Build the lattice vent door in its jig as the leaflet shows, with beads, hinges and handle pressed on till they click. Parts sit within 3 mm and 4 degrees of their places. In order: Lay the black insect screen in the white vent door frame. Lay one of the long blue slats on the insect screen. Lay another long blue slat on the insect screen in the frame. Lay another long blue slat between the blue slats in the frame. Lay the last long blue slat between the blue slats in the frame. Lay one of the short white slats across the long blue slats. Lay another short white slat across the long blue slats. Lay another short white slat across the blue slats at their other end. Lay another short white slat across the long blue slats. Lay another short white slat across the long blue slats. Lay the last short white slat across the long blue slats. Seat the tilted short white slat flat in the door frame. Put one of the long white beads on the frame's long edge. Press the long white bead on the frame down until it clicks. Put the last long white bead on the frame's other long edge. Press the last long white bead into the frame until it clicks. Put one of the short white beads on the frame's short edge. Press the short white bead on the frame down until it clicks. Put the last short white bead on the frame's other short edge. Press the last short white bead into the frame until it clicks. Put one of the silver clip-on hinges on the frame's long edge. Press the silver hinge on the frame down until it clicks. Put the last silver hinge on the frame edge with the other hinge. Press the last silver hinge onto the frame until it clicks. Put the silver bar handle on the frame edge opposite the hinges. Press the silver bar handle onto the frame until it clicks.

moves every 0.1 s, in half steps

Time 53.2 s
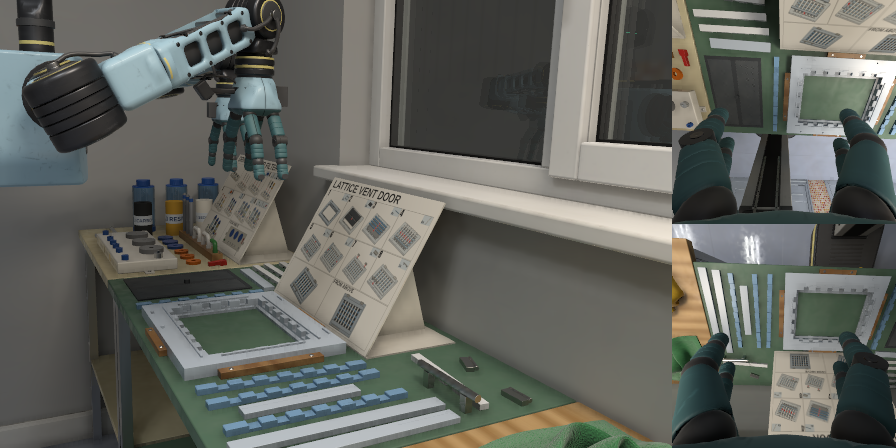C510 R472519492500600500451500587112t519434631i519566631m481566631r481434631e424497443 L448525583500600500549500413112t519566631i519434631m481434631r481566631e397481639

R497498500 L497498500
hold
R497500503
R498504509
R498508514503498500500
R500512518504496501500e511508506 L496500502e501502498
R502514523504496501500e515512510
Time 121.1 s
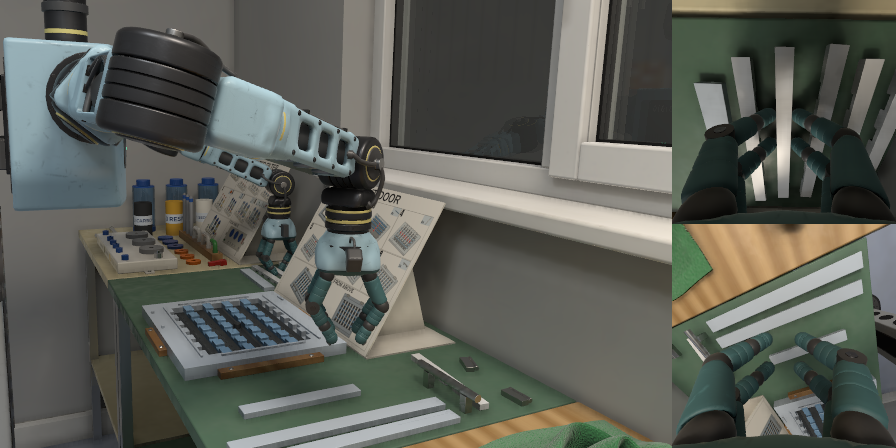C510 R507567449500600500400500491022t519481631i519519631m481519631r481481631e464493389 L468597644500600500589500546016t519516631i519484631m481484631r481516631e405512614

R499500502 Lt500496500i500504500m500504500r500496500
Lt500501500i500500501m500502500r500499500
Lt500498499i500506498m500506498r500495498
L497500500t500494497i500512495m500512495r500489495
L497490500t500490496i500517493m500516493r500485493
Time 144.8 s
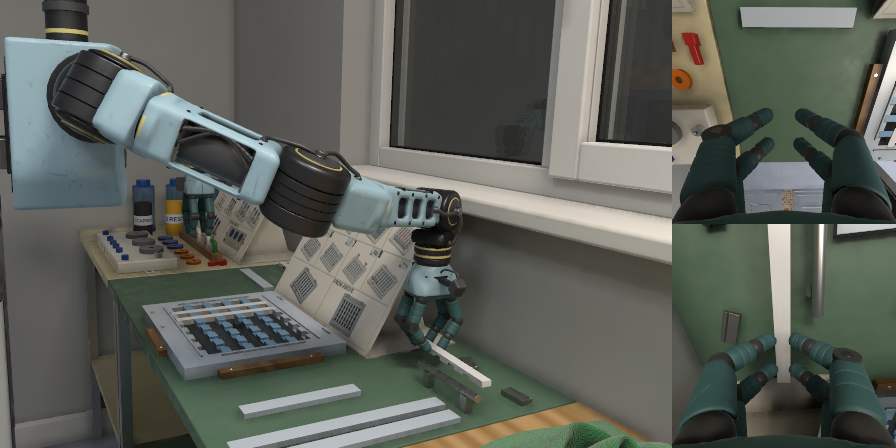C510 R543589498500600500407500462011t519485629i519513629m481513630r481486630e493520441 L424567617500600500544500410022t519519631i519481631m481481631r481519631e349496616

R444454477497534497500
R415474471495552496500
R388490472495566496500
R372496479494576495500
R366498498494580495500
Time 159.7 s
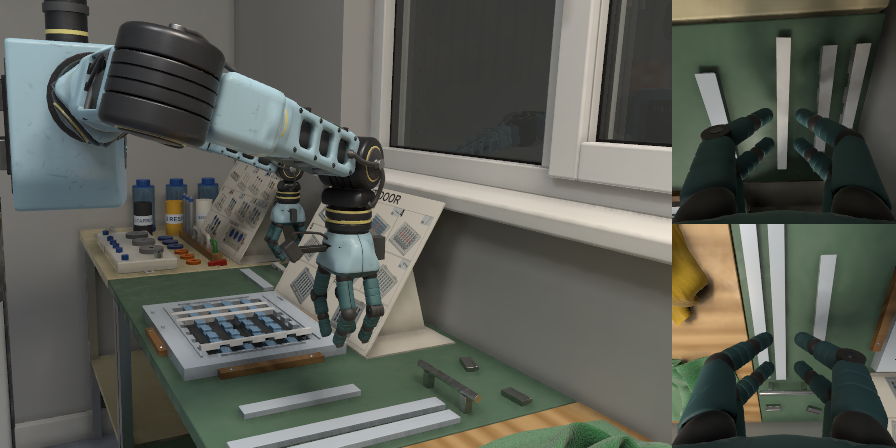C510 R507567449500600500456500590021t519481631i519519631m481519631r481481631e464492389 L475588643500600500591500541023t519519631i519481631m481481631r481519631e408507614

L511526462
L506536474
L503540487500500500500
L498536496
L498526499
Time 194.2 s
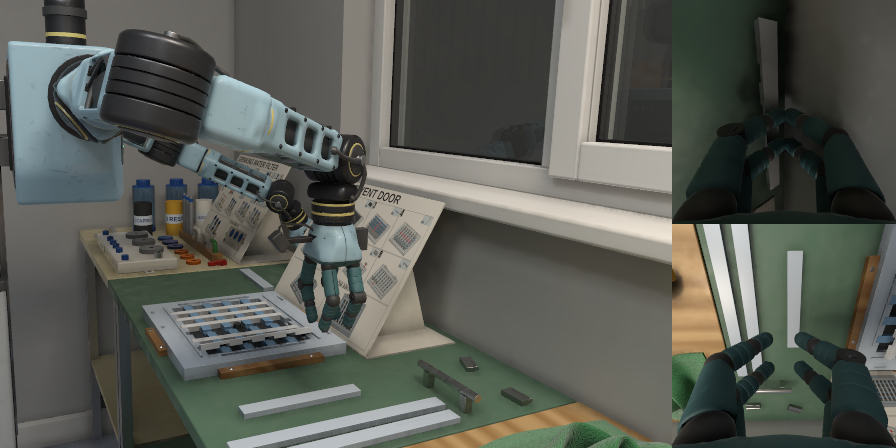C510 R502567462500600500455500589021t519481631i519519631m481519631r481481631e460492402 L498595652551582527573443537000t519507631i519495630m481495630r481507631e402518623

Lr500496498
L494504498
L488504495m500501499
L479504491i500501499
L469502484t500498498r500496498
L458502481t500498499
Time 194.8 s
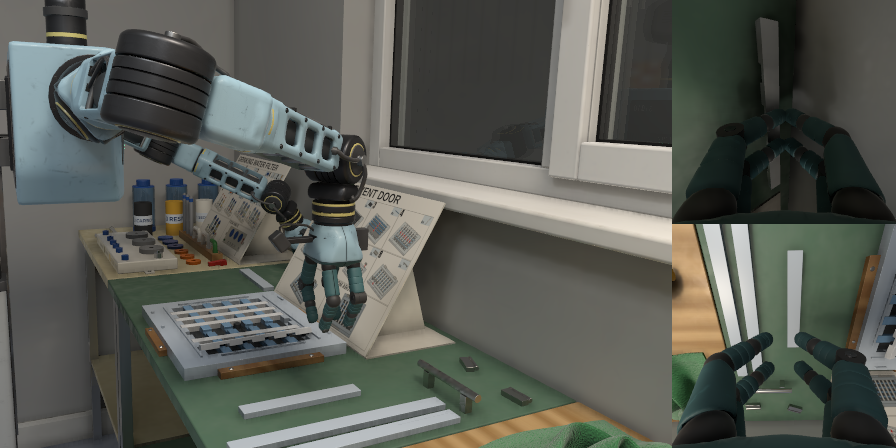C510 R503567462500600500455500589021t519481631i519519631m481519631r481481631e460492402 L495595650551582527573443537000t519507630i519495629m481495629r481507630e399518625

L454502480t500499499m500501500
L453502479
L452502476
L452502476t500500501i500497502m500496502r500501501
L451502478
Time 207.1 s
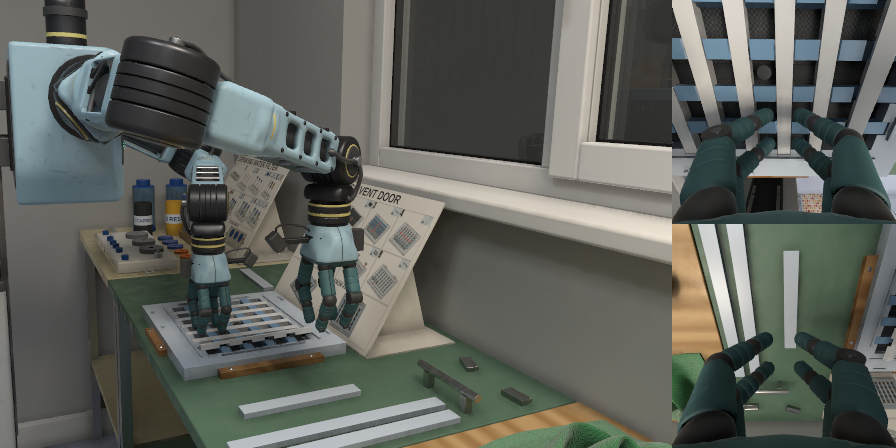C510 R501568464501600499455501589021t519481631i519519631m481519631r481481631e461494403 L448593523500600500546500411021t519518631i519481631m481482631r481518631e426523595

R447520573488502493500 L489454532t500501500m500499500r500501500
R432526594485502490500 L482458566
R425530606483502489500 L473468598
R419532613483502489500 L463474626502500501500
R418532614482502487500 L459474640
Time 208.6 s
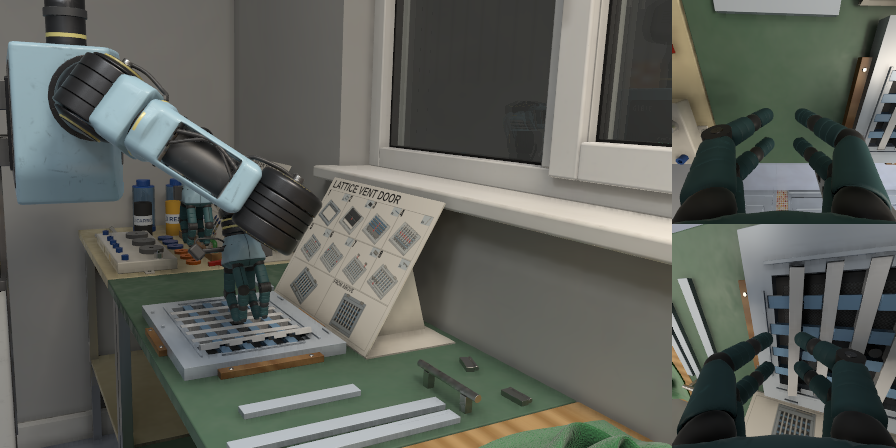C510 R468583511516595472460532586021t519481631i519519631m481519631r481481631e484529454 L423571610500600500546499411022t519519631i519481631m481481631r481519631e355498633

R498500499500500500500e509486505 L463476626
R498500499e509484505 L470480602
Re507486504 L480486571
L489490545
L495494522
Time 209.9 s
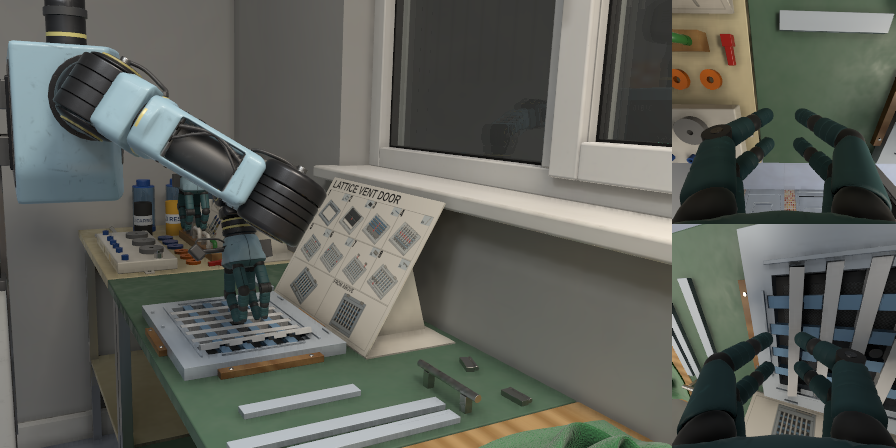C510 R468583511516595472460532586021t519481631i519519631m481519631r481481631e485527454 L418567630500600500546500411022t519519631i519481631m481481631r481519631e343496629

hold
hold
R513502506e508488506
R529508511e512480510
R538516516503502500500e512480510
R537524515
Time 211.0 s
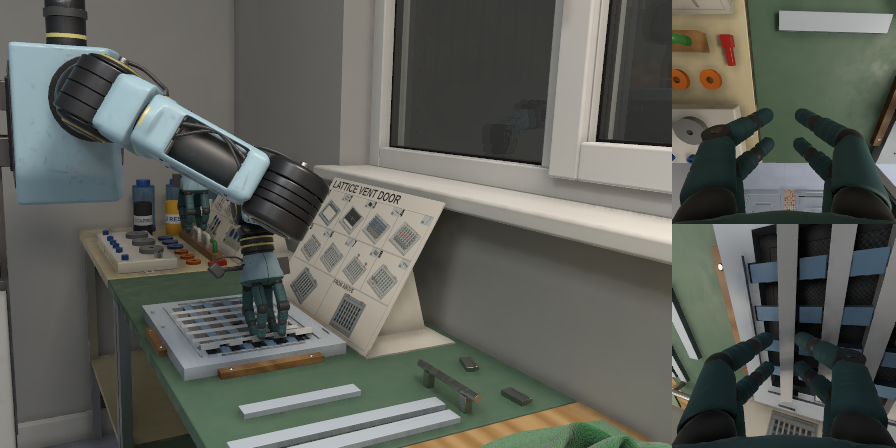C510 R475592514516595473461532586021t519481631i519519631m481519631r481481631e486526456 L418567630500600500546500411022t519519631i519481631m481481631r481519631e343496629

hold
hold
hold
R498500499t500505500i500495500m500494500r500504501
hold
Rt500505500i500495500m500494500r500505500
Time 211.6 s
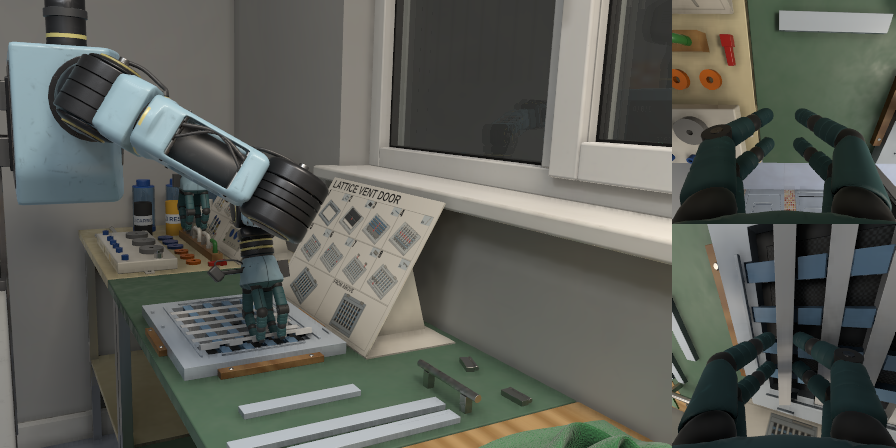C510 R475593514516595473461531586015t519485631i519516631m481516632r481483631e486526456 L418567630500600500546500411022t519519631i519481631m481481631r481519631e343496629

Rt500505500i500495500m500494500r500506500
Rt500501500i500499500m500499500r500504500
Rt500505498i500493497m500492497r500507497
Rt500509496i500487494m500486494r500513494
Rt500512495i500483492m500482491r500517492
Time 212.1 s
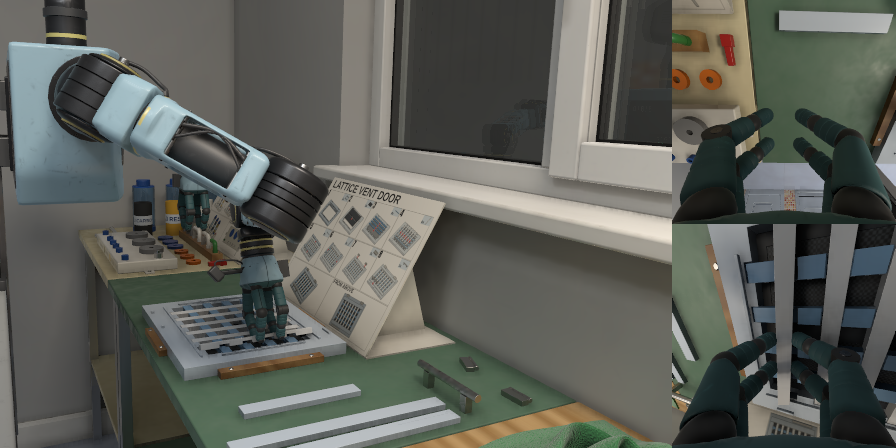C510 R475593514516595473461531586012t519486631i519514631m481514632r481486632e486526456 L418567630500600500546500411022t519519631i519481631m481481631r481519631e343496629

hold
hold
R500486497
R500472497
R500462497507500504500
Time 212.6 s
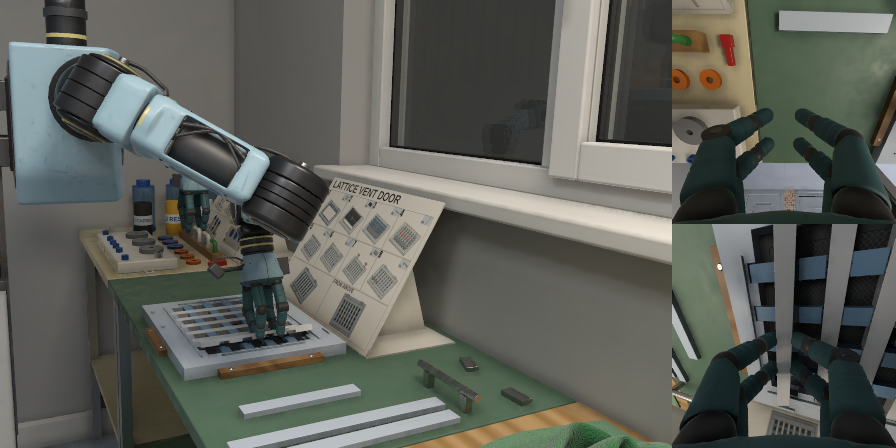C510 R475591514516595473461531586011t519487631i519514631m481513631r481486631e486525456 L418567630500600500546500411022t519519631i519481631m481481631r481519631e343496629

R500464497515498510500
R499476494530496520500
R501490493545494527500
R499506492550494531500
R499514492547496528500
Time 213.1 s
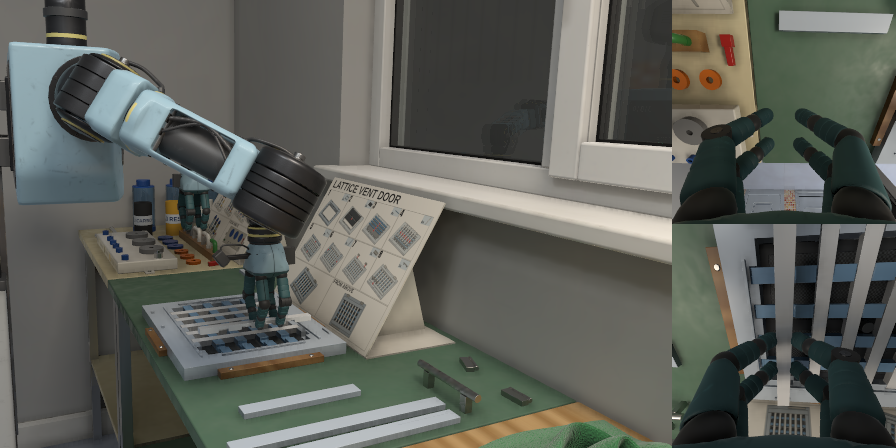C510 R475587514501600497455503589011t519487631i519514631m481513631r481486631e485521440 L418567630500600500546500411022t519519631i519481631m481481631r481519631e343496629

R499522494535498521500
R500524497524498512500
R498520499513498506500
R500512497
R500506497
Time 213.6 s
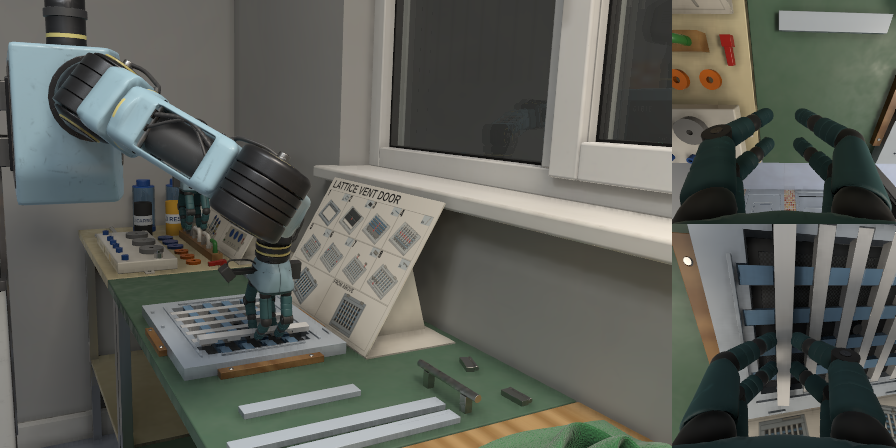C510 R475591514491599515454483587011t519487631i519514631m481513631r481486631e481521431 L418567630500600500546500411022t519519631i519481631m481481631r481519631e343496629

hold
hold
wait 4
R498502499
R497506500
R499508502
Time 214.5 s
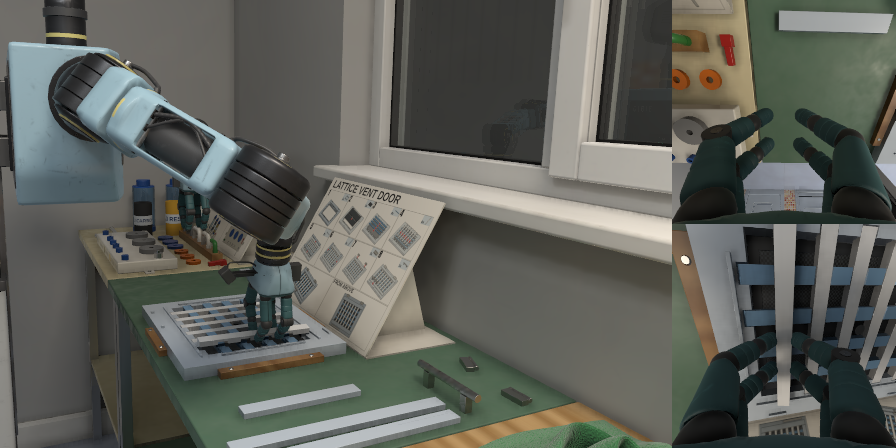C510 R475592514491598515454483587011t519487631i519514631m481513631r481486631e481521431 L418567630500600500546500411022t519519631i519481631m481481631r481519631e343496629

R502506501
R502504501
R501504498501500498500
R500504497
R499502494
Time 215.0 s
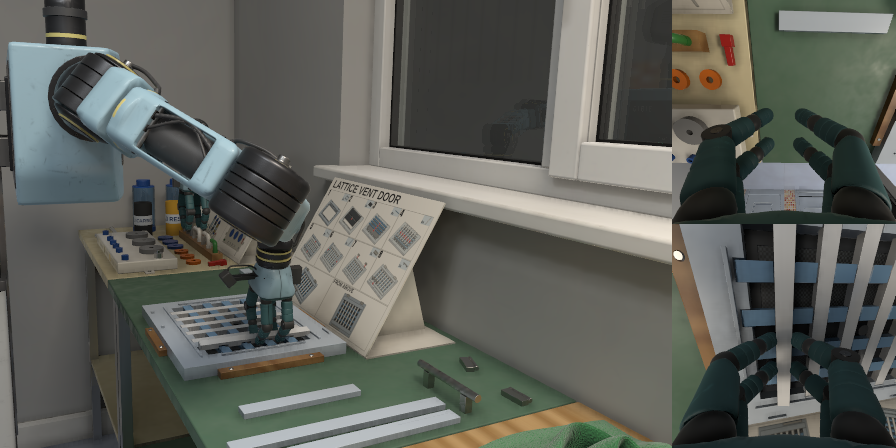C510 R475593514492598515454483587011t519487631i519514631m481513631r481486631e481522431 L418567630500600500546500411022t519519631i519481631m481481631r481519631e343496629

R498504496497500497500
R497506497491500495500
R496508502482500490500
R497510503476500488500
R497508503479500488500
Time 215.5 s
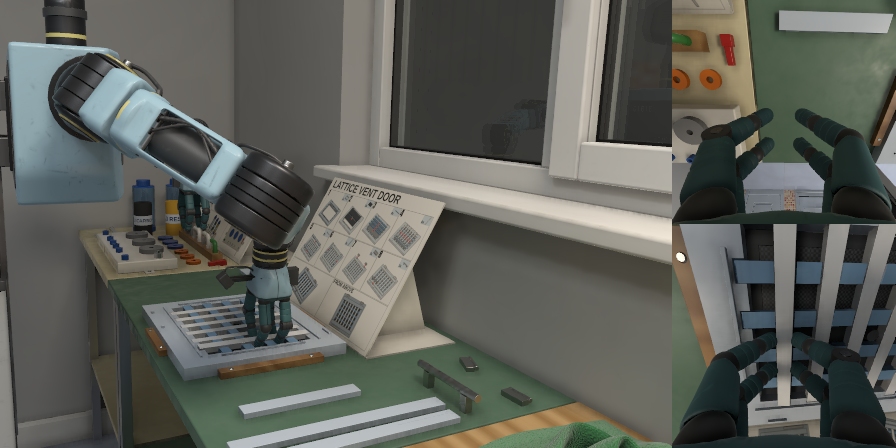C510 R475595514496600506453493588010t519487631i519514631m481513631r481487631e482524436 L418567630500600500546500411022t519519631i519481631m481481631r481519631e343496629

R499506502486500491500
hold
hold
hold
R500500497
hold
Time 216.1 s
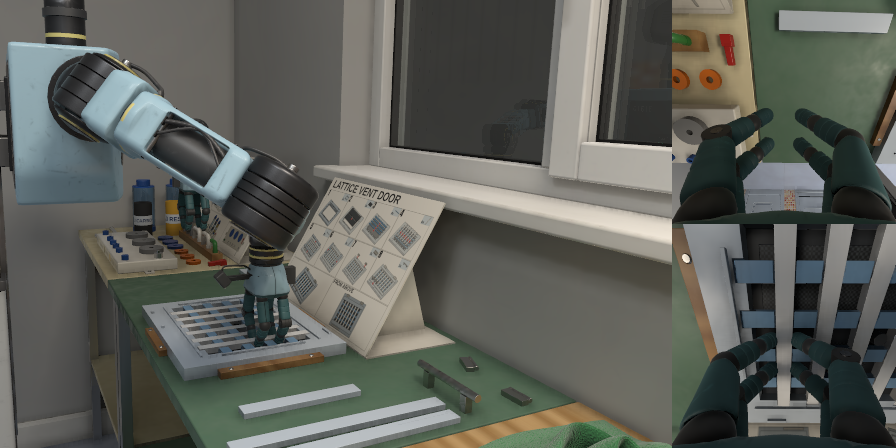C510 R475595514500600500453500588010t519487631i519514631m481513631r481487631e483525440 L418567630500600500546500411022t519519631i519481631m481481631r481519631e343496629

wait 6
Rt500507497i500489496m500488496r500511496
Rt500502499i500497499m500497499r500503499
Rt500499500i500501500m500501500r500499500
R498500499t500497500i500503500m500503500r500497500
Rt500496500i500504500m500504500r500496500
hold
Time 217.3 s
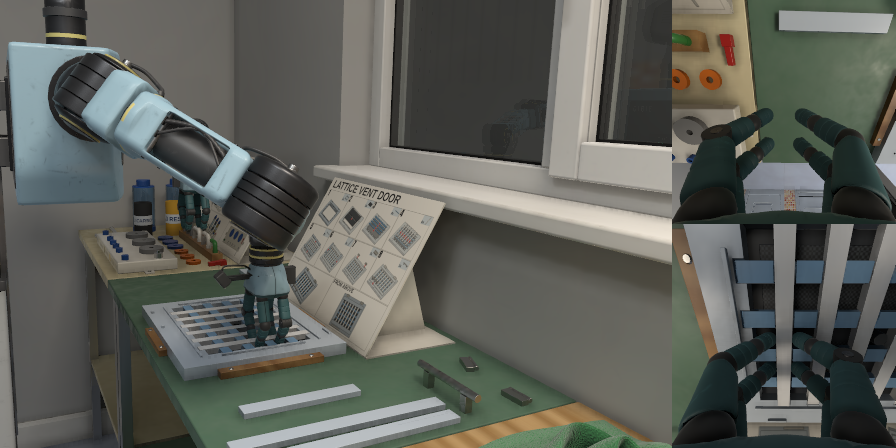C510 R475595514500600500453500588016t519484631i519517631m481516631r481484631e483525440 L418567630500600500546500411022t519519631i519481631m481481631r481519631e343496629

Rm500503500
Rr500498500
Rm500502500
Rm500501500r500499500
hold
Ri500501500
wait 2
R498488499
R501476496
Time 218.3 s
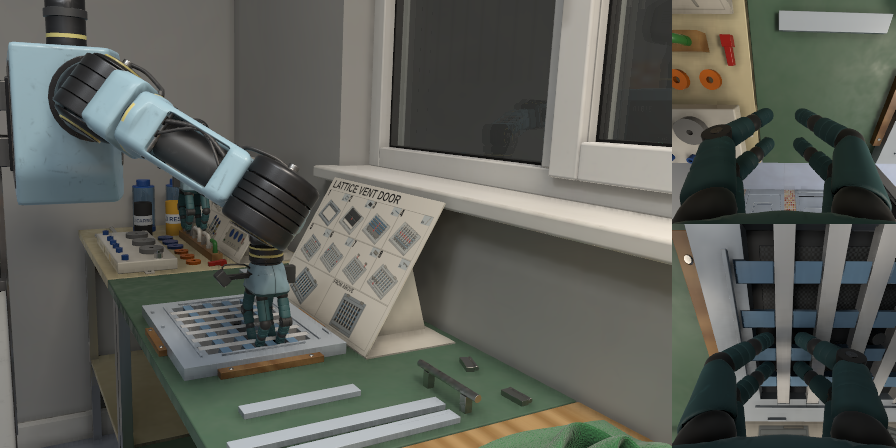C510 R475594514500600500453500588021t519482631i519519631m481519631r481481631e483525440 L418567630500600500546500411022t519519631i519481631m481481631r481519631e343496629

R507462488t500499500i500499500
R515458473t500495500i500504500m500505500r500496500
R532468446t500495500
R548484420t500496500r500496500
R562496398
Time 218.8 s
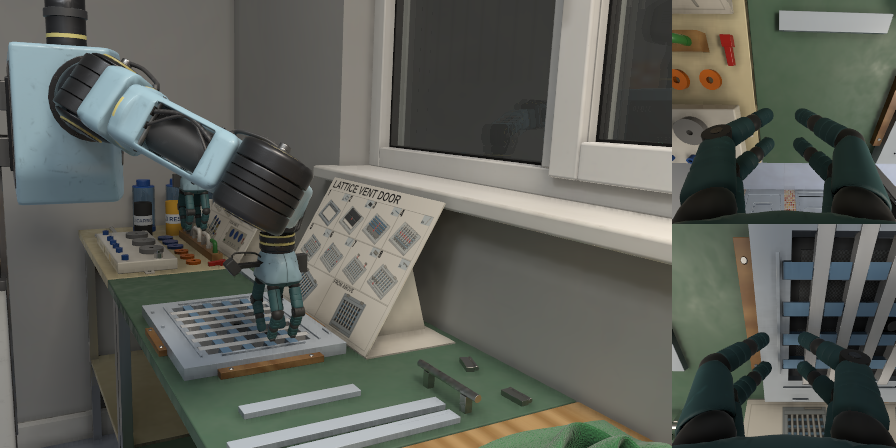C510 R481587504500600500453500588029t519477631i519523631m481523631r481477631e482518430 L418567630500600500546500411022t519519631i519481631m481481631r481519631e343496629

R570498384i500501500
R575498378500502500500
R575498378
R575498378
R574500377
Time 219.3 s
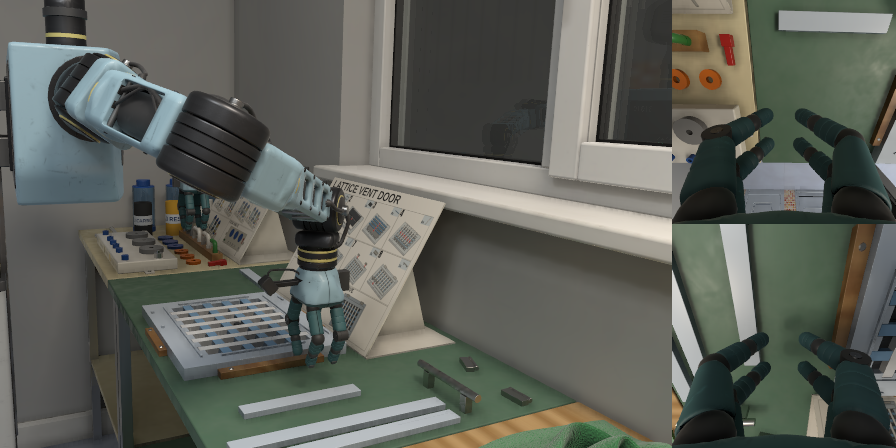C510 R499587477500600501454499589030t519477631i519523631m481524631r481477631e471506412 L418567629500600500546500411022t519519631i519481631m481481631r481519631e343496629

R574500377498502499500
R572498383
R562498398
R549498419
R535498443 L498500499
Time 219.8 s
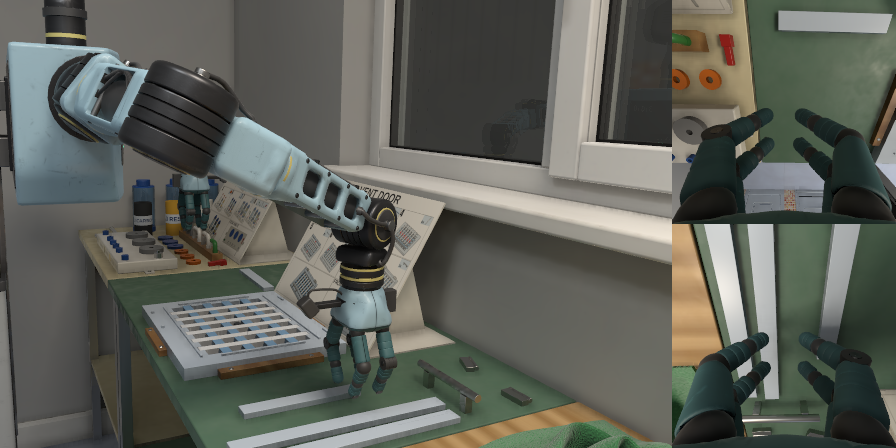C510 R513587455500600501455499589030t519477631i519523631m481524631r481477631e464500405 L418567629500600500546500411022t519519631i519481631m481481631r481519631e343496629

R522498464
R510502482
R504504493
hold
hold
R497500500
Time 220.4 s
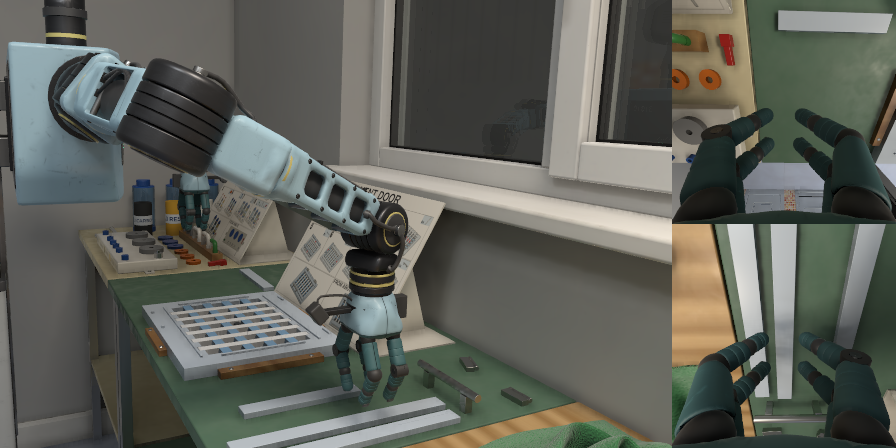C510 R516588450500600500455500589030t519477631i519523631m481524631r481477631e464499405 L418567629500600500546500411022t519519631i519481631m481481631r481519631e343496629

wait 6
R499498502
hold
hold
hold
R497514500
R499530502
R499542502
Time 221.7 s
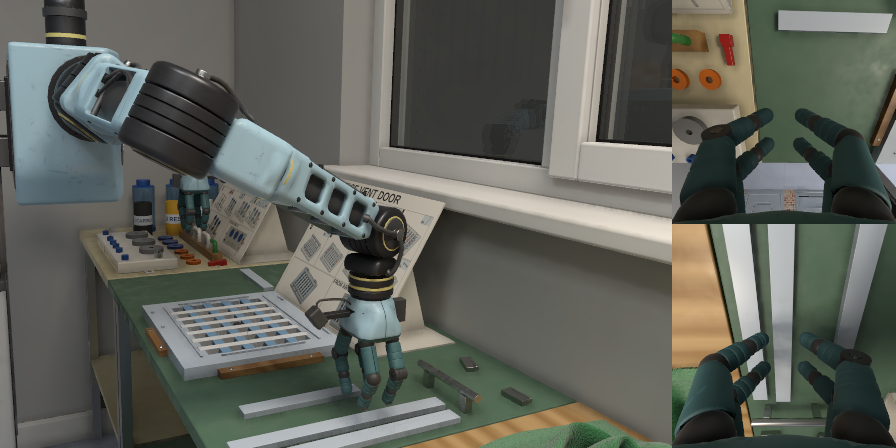C510 R516590451500600500455500589030t519477631i519523631m481524631r481477631e464500405 L418567629500600500546500411022t519519631i519481631m481481631r481519631e343496629

R498542499
R497536500
R497526500500502500500
R497516500
hold
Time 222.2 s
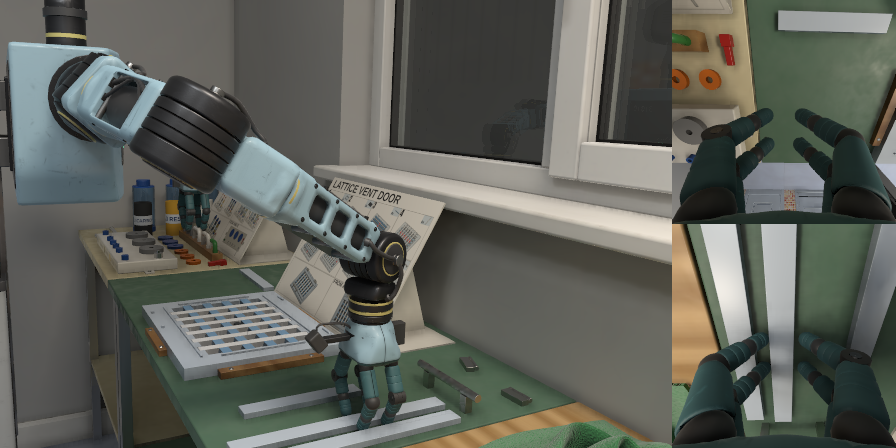C510 R516597451500600500455500589030t519477631i519523631m481524631r481477631e466503407 L418567629500600500546500411022t519519631i519481631m481481631r481519631e343496629

hold
hold
Rt500505500i500495500m500495500r500505500
hold
hold
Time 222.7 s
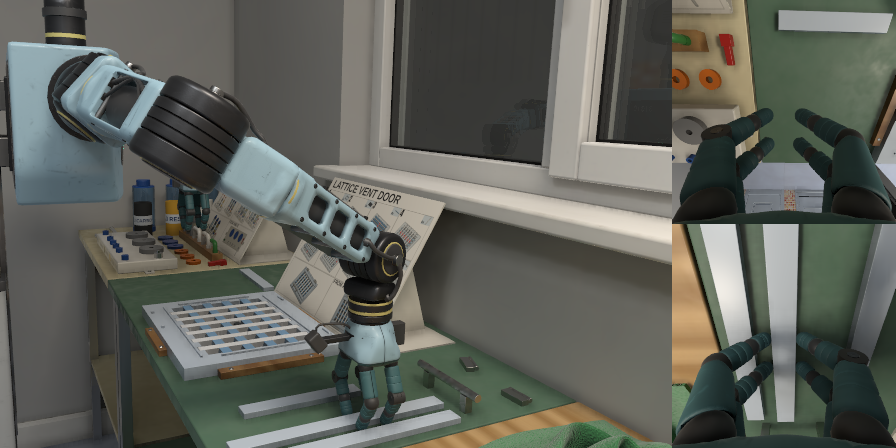C510 R516597451500600500455500590024t519480631i519520631m481521631r481480631e466503407 L418567629500600500546500411022t519519631i519481631m481481631r481519631e343496629

Ri500495500m500495500r500505500
Ri500497499m500497499r500502499
Rt500506498i500491497m500491497r500508497
Rt500510497i500486495m500486495r500514495
Rt500511496i500484494m500484494r500516494
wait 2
R498488499
R497472500
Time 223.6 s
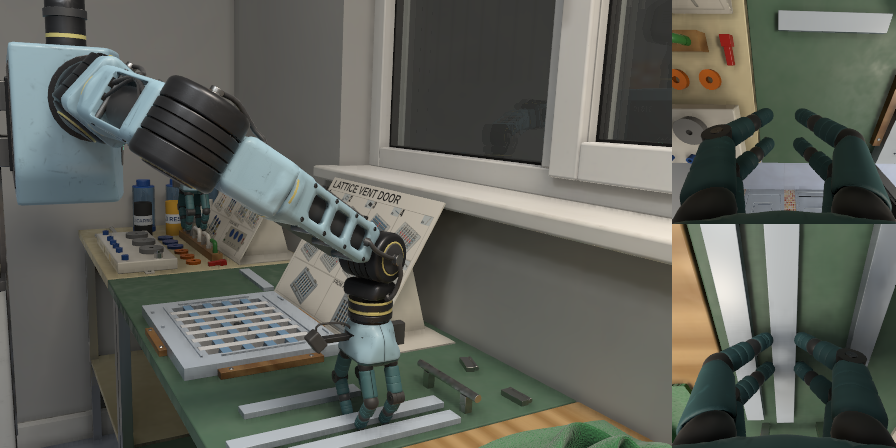C510 R516597451500600500455500590021t519482630i519518631m481519631r481482630e466503407 L418567629500600500546500411022t519519631i519481631m481481631r481519631e343496629

R495454512500506500500
R489446529500514500500
R479452560500532500500
R470468589500546500500
R462484617502560501500e539528535
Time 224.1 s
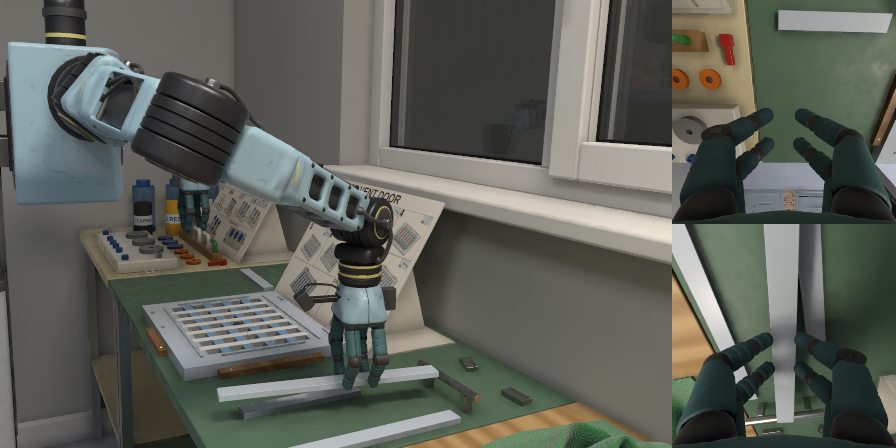C510 R512587463500600500476500597021t519482630i519518631m481519631r481482630e467502407 L418567629500600500546501411022t519519631i519481631m481481631r481519631e343496629

R458492632502568501500e550536549
R455496639502572501500e555542562
R453498641502572501500e556546573
R452498642502572501500
R453498641502574501500
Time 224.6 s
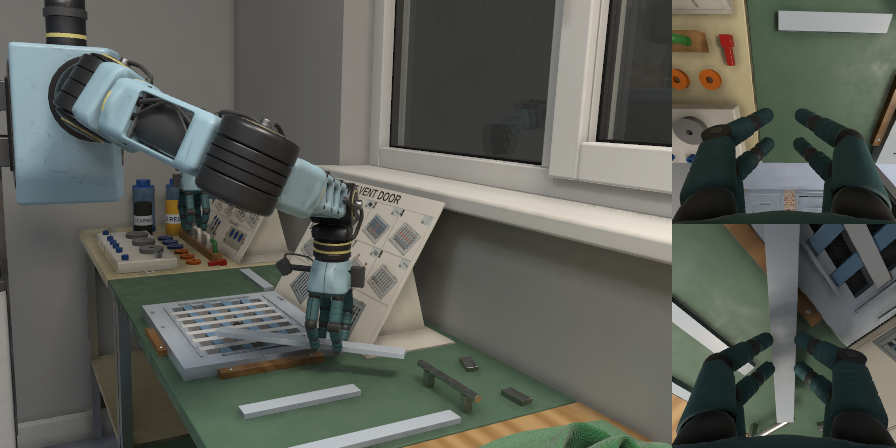C510 R501587495499600500531500595021t519482630i519518631m481519631r481482630e478512421 L418567629500600501546501411022t519519631i519481631m481481631r481519631e343496629

R453498641502574501500
R453496641502574501500
R453498638502572501500
R454498633502570501500
R461498616503562500500e510530607
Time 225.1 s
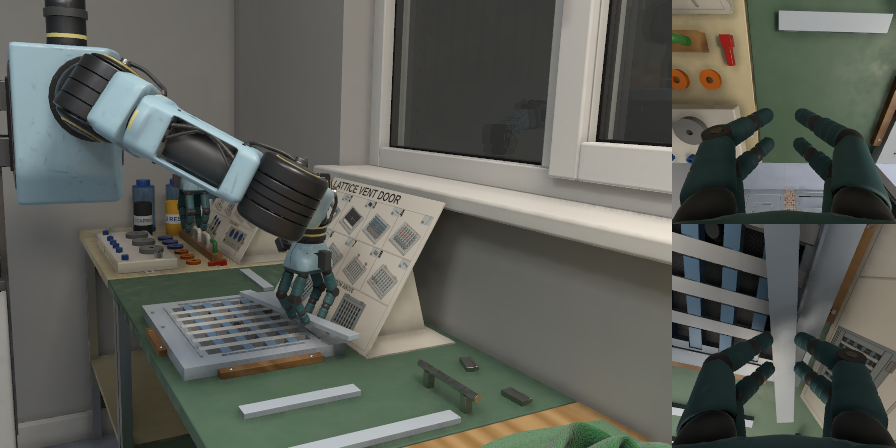C510 R491587526498600500577501563021t519482630i519518631m481519631r481482630e486524447 L418567629500600500546500411022t519519631i519481631m481481631r481519631e343496629

R467500592501550498500
R478510565501534498500
R485518540503522500500
R493518518503512500500
R496510505
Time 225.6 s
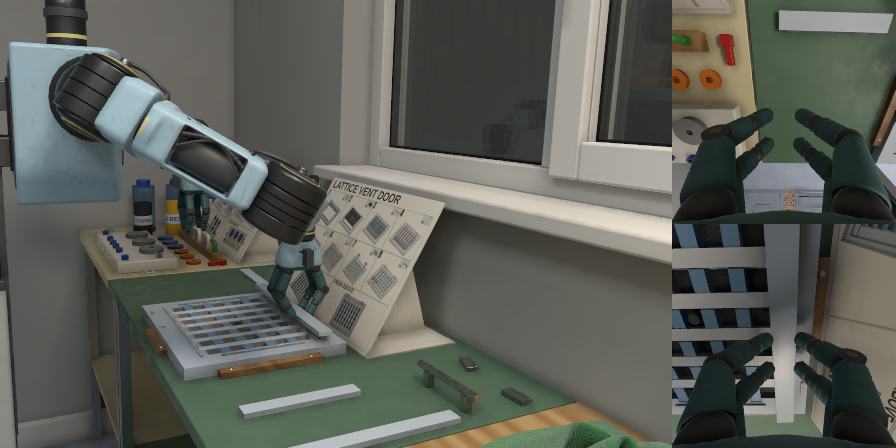C510 R487589539499600501590500544021t519482630i519518631m481519631r481482630e485528461 L418567630500600500546500411022t519519631i519481631m481481631r481519631e343496629

R500504497
R500502497
hold
hold
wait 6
R501498496
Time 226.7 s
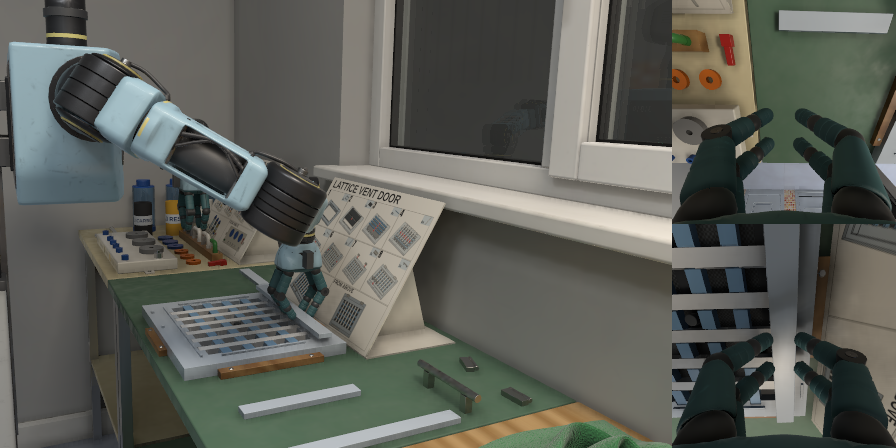C510 R487590539499600501590500544021t519482630i519518631m481519631r481482630e485528461 L418567630500600500546500411022t519519631i519481631m481481631r481519631e343496629

hold
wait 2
R498500499
R500504497
R498508496500498500500
R497506495
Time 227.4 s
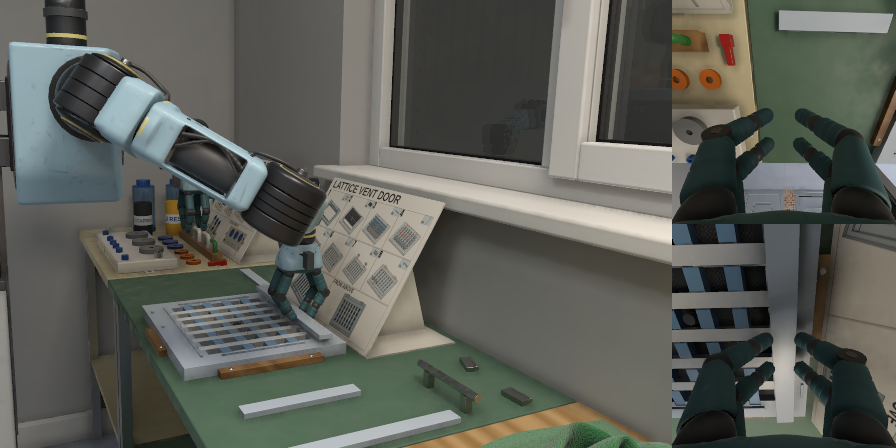C510 R487590538499600501590500545021t519482630i519518631m481519631r481482630e485528461 L418567630500600500546500411022t519519631i519481631m481481631r481519631e343496629

hold
R494500495
R494500495
R497502497
R500502500
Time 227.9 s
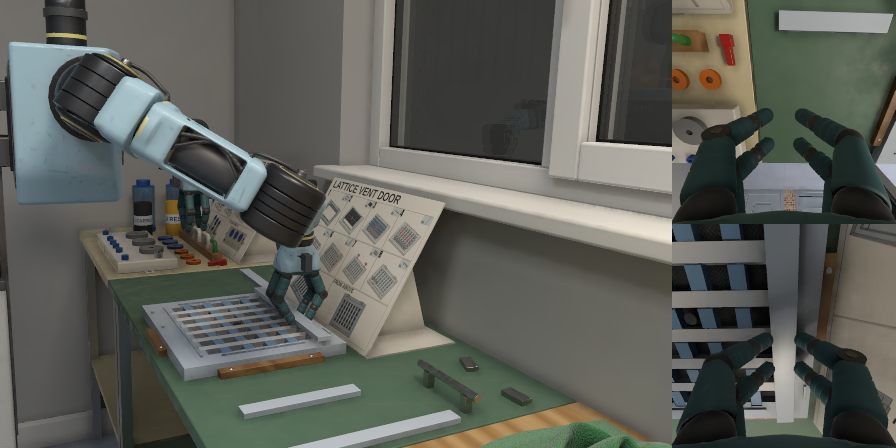C510 R486591538499600501589500545021t519482630i519518631m481519631r481482630e485529461 L418567629500600500546500411022t519519631i519481631m481481631r481519631e343496629

R500504503498500499500
hold
R498502499498500499500
R500500497498500499500
hold
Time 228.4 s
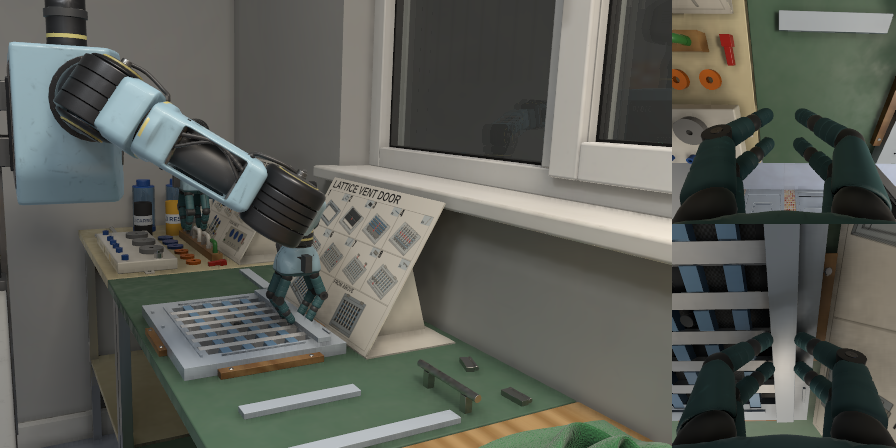C510 R486592538500600500589500545021t519482630i519518631m481519631r481482630e485529462 L418567630500600500546500411022t519519631i519481631m481481631r481519631e343496629

hold
Rt500507498i500488496m500488496r500511496
Rt500502499i500496499m500496499r500504499
Rt500499500i500501500m500501500r500499500
Rt500497500i500503500m500503500r500497500
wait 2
R498498499i500499500m500499500
R498488499t500505499i500492498m500492498r500508498
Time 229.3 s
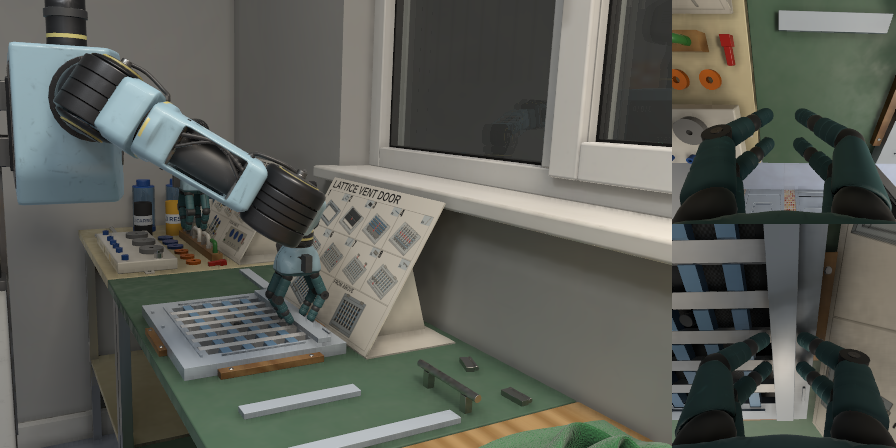C510 R487592538500600500589500545027t519478631i519521631m481522631r481478631e485529462 L418567629500600500546500411022t519519631i519481631m481481631r481519631e343496629

R498480499t500503500i500496500m500496500r500504500
R500482497t500503501i500496501m500497501r500503501
R500490497t500503501i500498501m500498501r500502501
Rt500504501i500496501m500497501r500503501
Rt500505500i500495500m500495500r500504500
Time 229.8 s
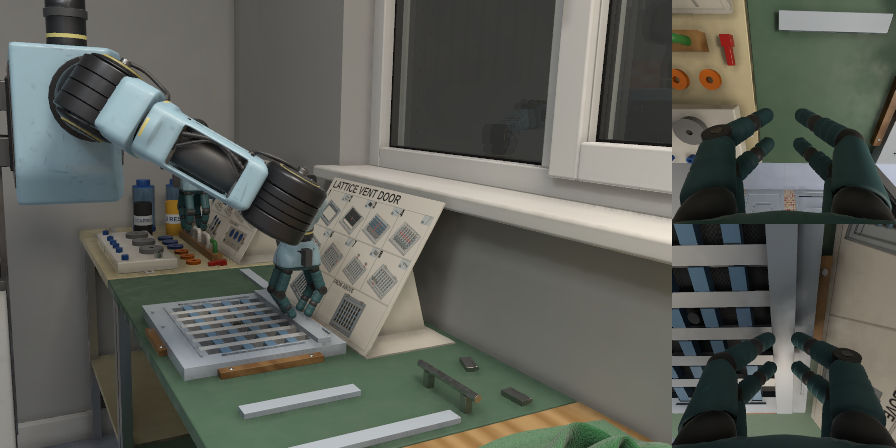C510 R487589538500600500589500545014t519484631i519515631m481515631r481484631e485528462 L418567629500600500546500411022t519519631i519481631m481481631r481519631e343496629

Rt500505500i500495500m500495500r500505500
Rt500506500i500494500m500495500r500505500
Rt500505500i500495500m500495500r500505500
Rt500505500i500495500m500495500r500505500
Rt500506500i500495500m500495500r500505500
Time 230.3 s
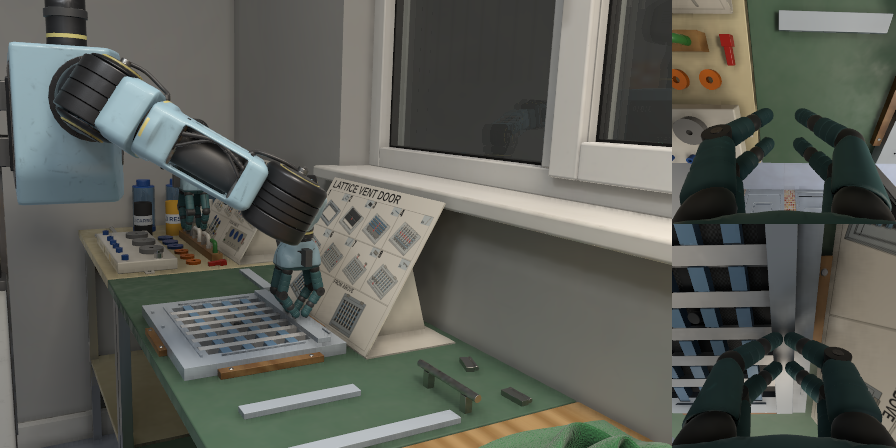C510 R487589538500600500589500545000t519492631i519507631m481508631r481491631e485528462 L418567629500600500546500411022t519519631i519481631m481481631r481519631e343496629

Rm500495500r500505500
R498504499t500503499i500496499m500496499r500503499
R498510499t500505498i500492497m500494498r500506498
R500516497
R498518496t500507497i500489496m500491496r500509496
